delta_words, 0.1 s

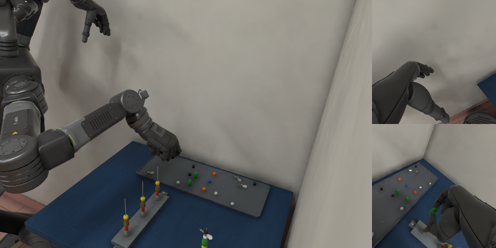R -34 529 793, 4 98 17, 98 0 -22, 4, tips 18 33 106, 18 59 108, 7 44 66, -10 42 59, -21 40 53. L -302 224 1084, -5 99 9, -44 6 -90, 96, tips 15 12 123, 21 -106 124, 4 -106 125, -13 -107 122, -28 -104 102. Base. Camera 693, 3 45 89, 100 -6 0

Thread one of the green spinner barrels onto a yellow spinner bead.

R left 20 up 2 near 24 cw 2 close 4t500502499i501497498r500500500l500500500 L right 0 B500500500
